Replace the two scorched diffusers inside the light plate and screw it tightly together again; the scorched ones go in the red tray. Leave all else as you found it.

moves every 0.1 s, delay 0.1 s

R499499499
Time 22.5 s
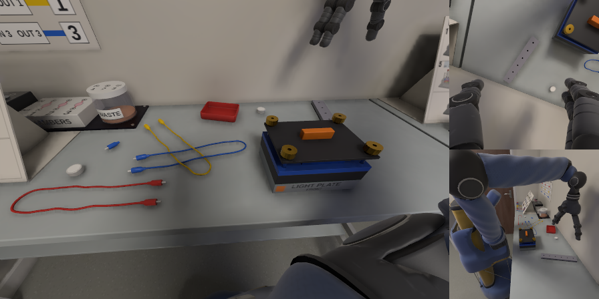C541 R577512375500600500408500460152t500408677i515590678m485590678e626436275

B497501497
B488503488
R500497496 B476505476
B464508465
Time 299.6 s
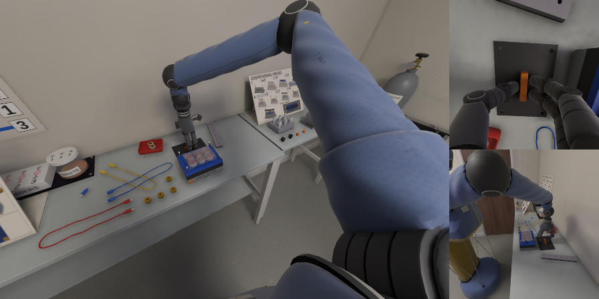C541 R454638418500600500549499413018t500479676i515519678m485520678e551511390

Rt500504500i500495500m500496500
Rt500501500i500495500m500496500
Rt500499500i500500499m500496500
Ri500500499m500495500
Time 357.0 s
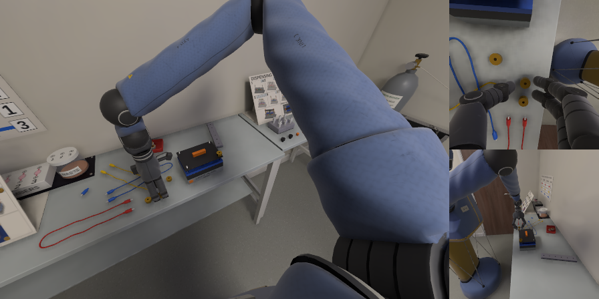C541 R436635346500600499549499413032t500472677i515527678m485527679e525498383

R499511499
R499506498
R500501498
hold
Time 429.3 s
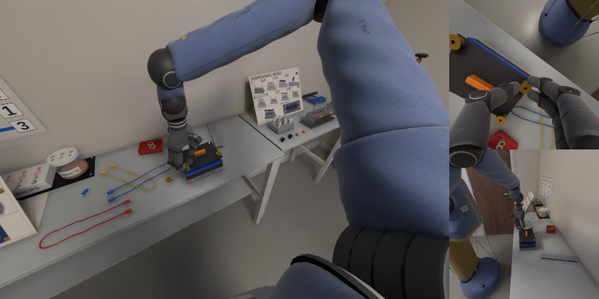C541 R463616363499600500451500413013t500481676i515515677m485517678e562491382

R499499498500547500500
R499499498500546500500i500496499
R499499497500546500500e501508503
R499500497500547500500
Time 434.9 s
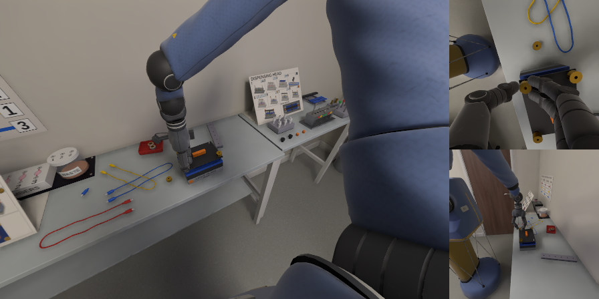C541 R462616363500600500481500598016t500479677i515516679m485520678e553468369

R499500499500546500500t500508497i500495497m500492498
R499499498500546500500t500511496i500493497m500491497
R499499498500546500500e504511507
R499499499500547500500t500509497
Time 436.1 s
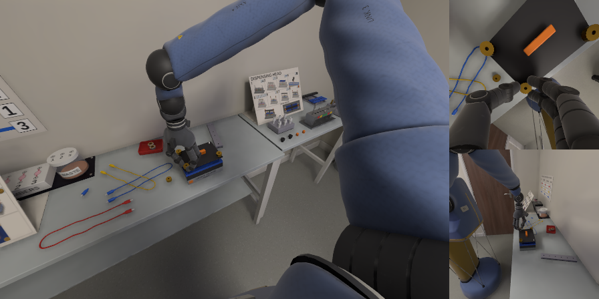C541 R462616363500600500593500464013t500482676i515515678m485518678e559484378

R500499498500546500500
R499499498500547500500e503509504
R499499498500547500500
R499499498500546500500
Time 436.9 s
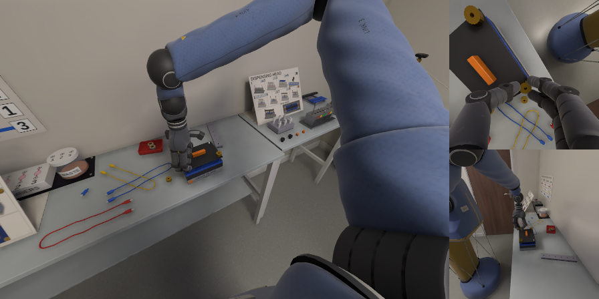C541 R463616364500600500478500402013t500481676i515515677m485518678e562491382

R499499498501546500500e502504502
R499499498500546500500
R499499498500547500500e503508503
R499499498500547500500
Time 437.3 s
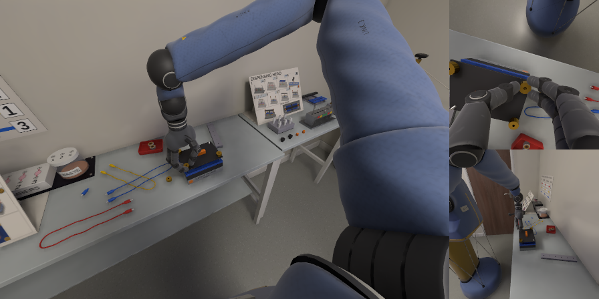C541 R463616363500600500420500441013t500481676i515514677m485518678e562491382

R499499498500546500500e503508504
R499499498500546500500i500495498
R499499498501547500500e502508504
R499499498501547500500
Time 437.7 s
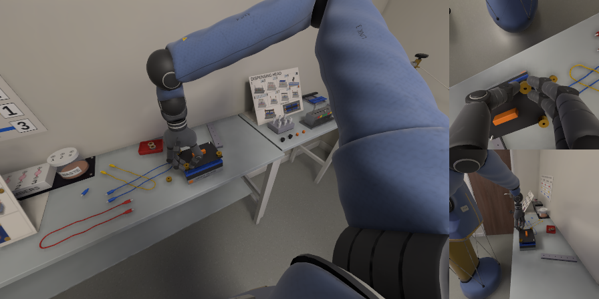C541 R463616363500600500400500508013t500481676i515514677m485518678e563494383

R499499498500546500500e502508503
R499499498500545500500i500496499
R499499498500532500500t500504499i500498500m500497499
Rt500499500i500501500m500501500
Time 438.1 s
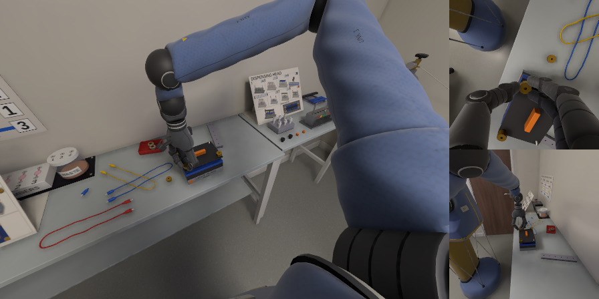C541 R463616362500600500428500569013t500481676i515515678m485518678e563497385

R500498499500500500500t500498500i500502500m500502500
R500497499500497500500t500497500i500503500m500503500
R500497499500484500500t500496500i500504500m500504500e501496498
R500497499500465500500
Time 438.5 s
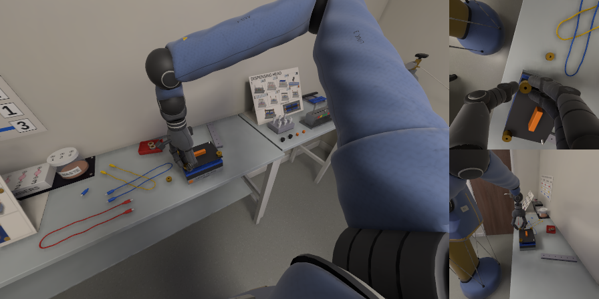C541 R463616362500600500428500569018t500478677i515518678m485521678e563498385

R500498499500455500500t500498500m500502500e501494497
R500499500500454500500i500503500
R499498500500454500500i500503500
R499499500500453500500e499494497
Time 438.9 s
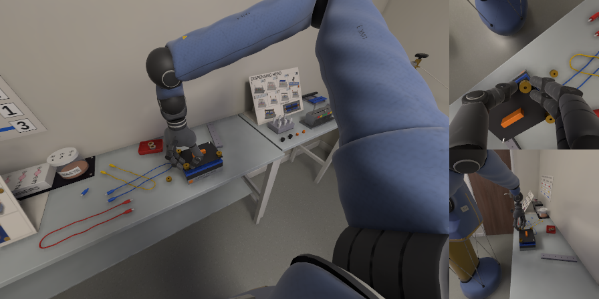C541 R463615363500600500400500509024t500476677i515521678m485523678e563494383

R499499500501453500500
R499498499501453500500
R500499499500453500500e502496498
R499499500500454500500
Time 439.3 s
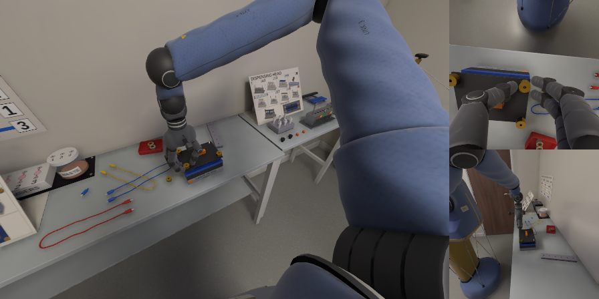C541 R463615363500600500420500440025t500476677i515523678m485523678e562492382

R499498500500454500500e499494497
R498499499500453500500
R498499499500453500500e499494497
R499499499500454500500
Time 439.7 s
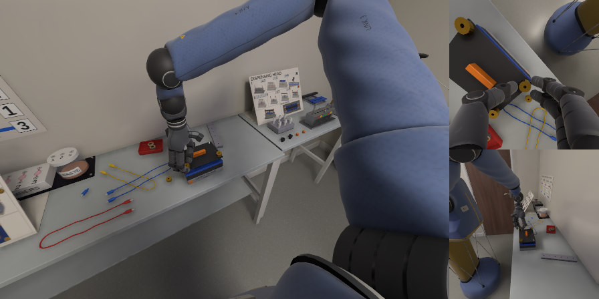C541 R462616363500600500479500402025t500476677i515523678m485523678e561489381

R499498499500454500500e499494497
R499499498500453500500
R498498498500453500500e498494496
R498498498500454500500
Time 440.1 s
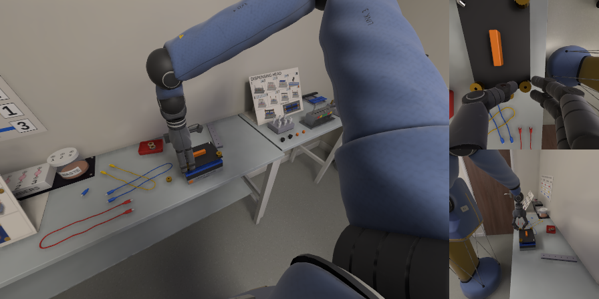C541 R462616364500600500541500409025t500476677i515523678m485523678e560485379

R498498498500454500500e498493496
R499499498500453500500
R499499498501453500500e498494497
R499499498500454500500
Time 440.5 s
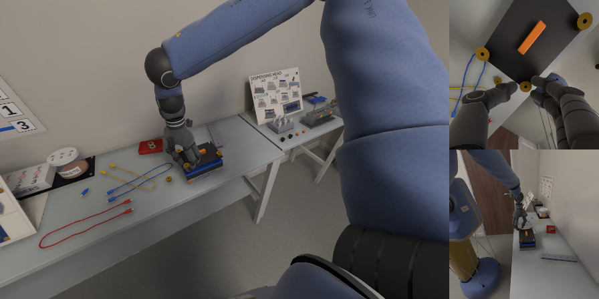C541 R462615363500600499591499459025t500476677i515523678m485523678e558481377

R499499498500454500500e500493497
R500499497500453500500
R500498497500453500500e498492495
R500498498500454500500
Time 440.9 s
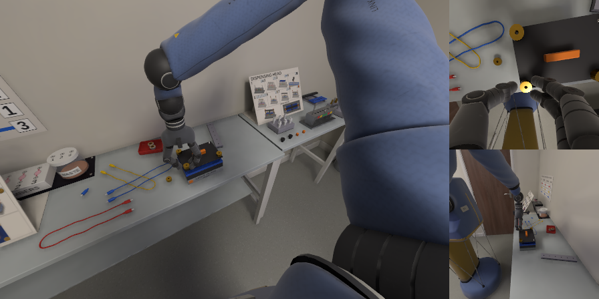C541 R462616363500600500593500538025t500476677i515523678m485523678e557478375

R500498498500453500500e499493496
R500499498500453500500
R500499498500454500500e499493495
R500499498500454500500
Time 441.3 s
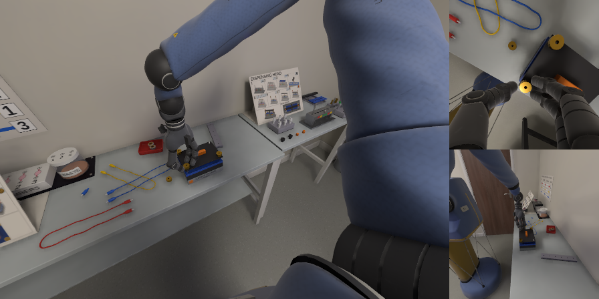C541 R462616362500600500545500590025t500476677i515523678m485523678e555474372

R501498498500453500500e498493495
R501498499500453500500
R500499499500464500500
R500499499500484500500
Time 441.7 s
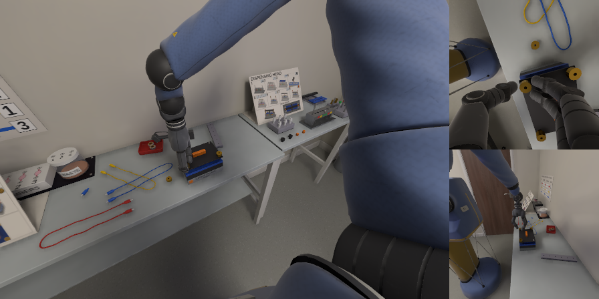C541 R462615362500600500483500598025t500476677i515523678m485523678e554470370

R500499499
R500499499500500500500
hold
hold
R499500498500501500500t500505500i500495500m500495500
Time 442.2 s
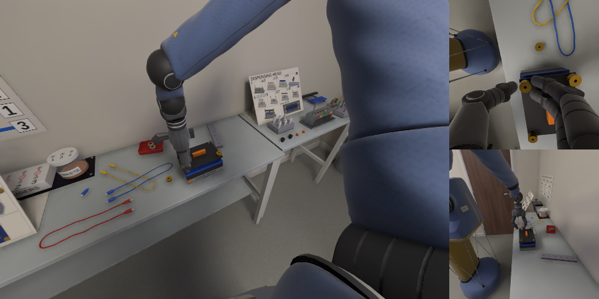C541 R462616362500600500468500595025t500476677i515523678m485523678e554470369

R499501498500502500500
R500500499500502500500t500505500i500495500m500495500
R500499499500502500500t500505500i500495500m500494500
R499499499500503500500t500501500i500495500m500500499e499499499
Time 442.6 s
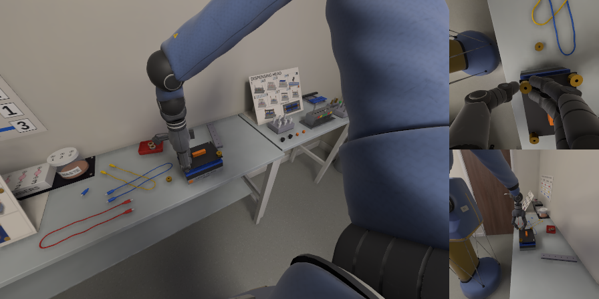C541 R462616362500600500471500596017t500480677i515518678m485520678e554470370

R499499499500506500500t500504498i500497499m500497498e498500500
R499499498500521500500t500511495i500494497m500492496
R499499498500538500500t500514494i500492496m500489496
R499499499500545500500i500491496m500488496e503510506
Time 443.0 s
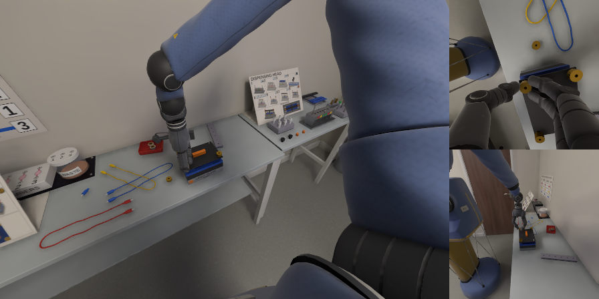C541 R462616362500600500487500599014t500481676i515517678m485519678e554471370

R498498499500546500500t500514494i500490496m500487496
R498498499501546500500t500517493i500489496m500487496
R499499499500546499500t500516493m500486495e502510506
R499498499500546500500
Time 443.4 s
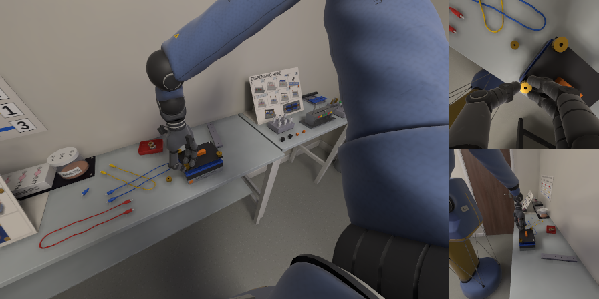C541 R462616362500600500554500584012t500482676i515516677m485518678e556475373

R499498499501546500500
R499499499500546500500e503509506
R499499499500546500500
R500498499500546500500
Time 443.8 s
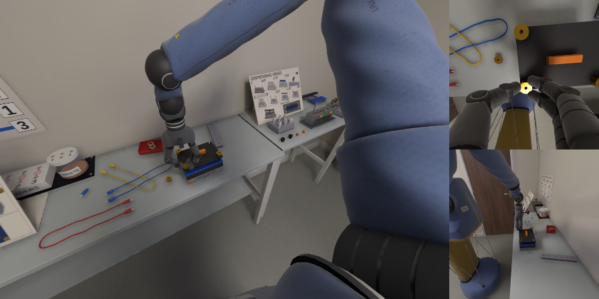C541 R462616363500600499596500528012t500482676i515516677m485518678e557478375

R500499499500546500500e505510506
R500499499500546500500
R500498499501546500500e504509505
R500499498500546500500
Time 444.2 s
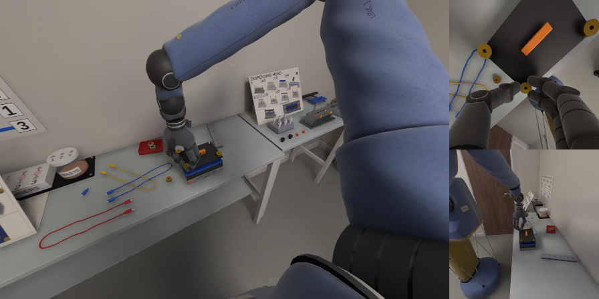C541 R462616363500600499591500459012t500482676i515516677m485518678e559482377

R500499498500546500500e504509505
R500499498500546500500
R500499498500546500500e503509504
R500498498500546500500
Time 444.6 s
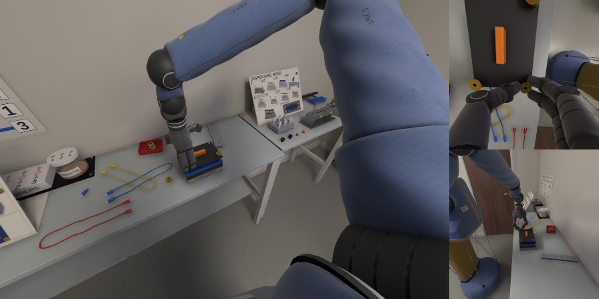C541 R462616364499600500542500409012t500482676i515516677m485518678e560486379

R500498498500546500500
R499499498500544500500e502508504
R499499498500538500500
R499498497500532500500
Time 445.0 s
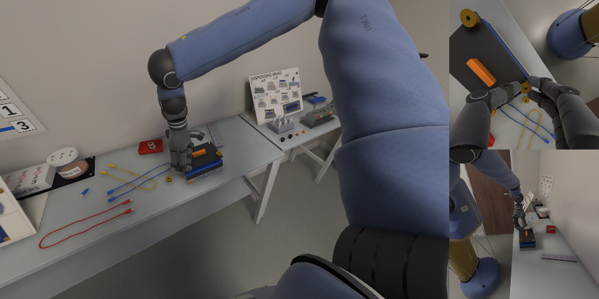C541 R463616364499600500473500404012t500482676i515516677m485518678e562489381

R499498498500530500500
R499499498500530500500e501505502
R499499498500530500500
R499498498500530500500
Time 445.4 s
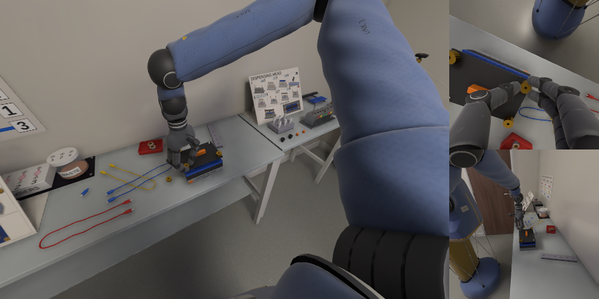C541 R463616363500600500431500427012t500482676i515515677m485518678e562491382

R499499498500530500500e501506502
R499499498500530500500
R498498498500530500500
R498499498500530500500e500505502
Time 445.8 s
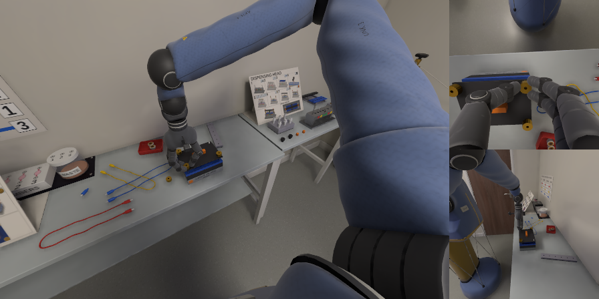C541 R463616363500600500406500466012t500482676i515515677m485518678e563493383

R499499498501531500500
R498498498501531500500
R498499498500530500500
R499499498500530500500e501505502
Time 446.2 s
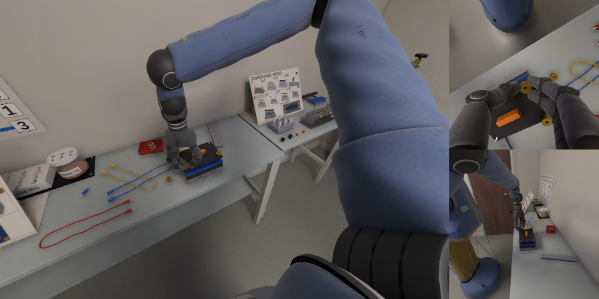C541 R463616363500600501401500512012t500482676i515515677m485518678e563495384

R499498498500530500500
R498499498500527500500
R499499499500520500500
R499498499500513500500
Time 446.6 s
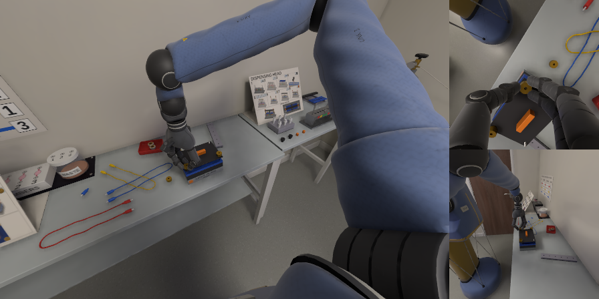C541 R463616362500600500415500553012t500482676i515514677m485518678e563497385

R499499499500510500500e502501500
R500499500500510500500
R500498500500510500500i500494497m500485494
R500499500500509500500
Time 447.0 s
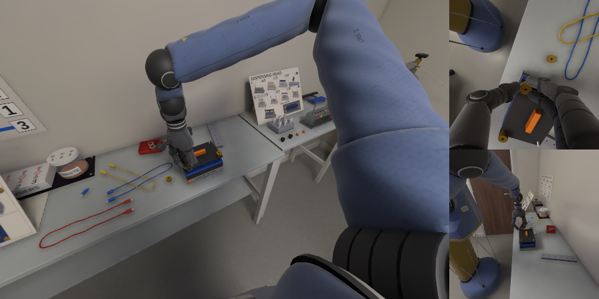C541 R463616362500600500427500568011t500482676i515512677m485519678e563497385

hold
hold
R500499499
hold
hold
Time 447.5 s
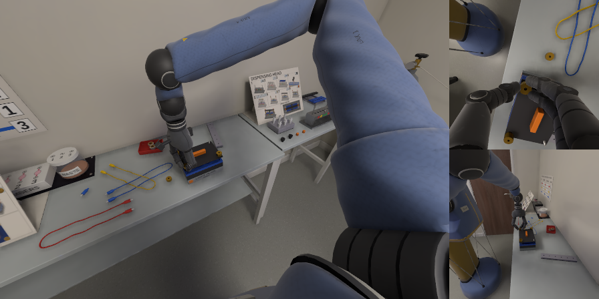C541 R462616362500600500432500573011t500482676i515512676m485519678e563498385

hold
R500499499
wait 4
Rt500509497i500497499m500491497
Rt500501500i500499500m500499500
R500498500t500499500i500501500m500501500
Rt500497500i500503500m500502500
Rt500497500i500504500m500504500
Rt500493499i500510500m500507499
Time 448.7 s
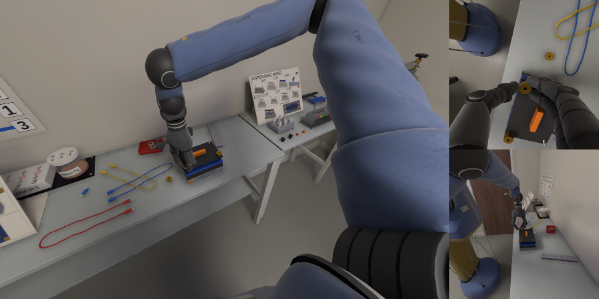C541 R462616362500600500432500574015t500479677i515513677m485520678e563498385

Rt500493500i500513501m500505500
Rt500495500i500513501
R500499498i500506501
Ri500501501
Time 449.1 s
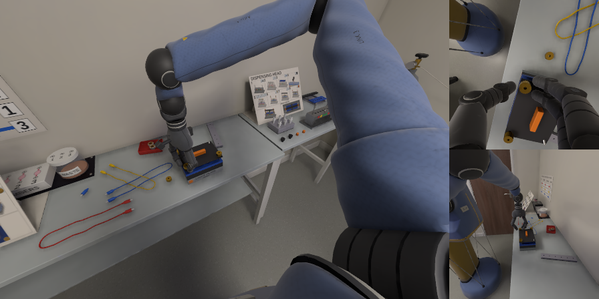C541 R463616362500600500432500574032t500472676i515527677m485526678e563498385

hold
hold
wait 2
R499491499
R499483499500499500500e504490495
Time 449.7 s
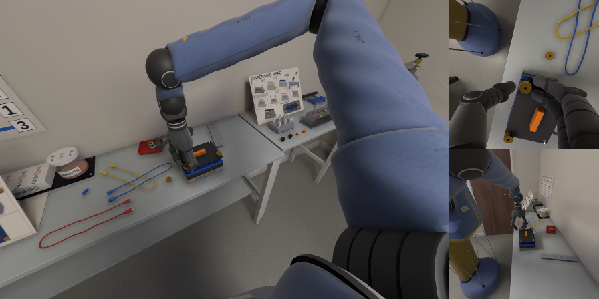C541 R463616362500600500432500573032t500472676i515527678m485526678e563498385

R499483499500490500500e501475488
R497488499501480500500e497474488
R493490499501473500500e495484492
R489492500500469500500e492492496
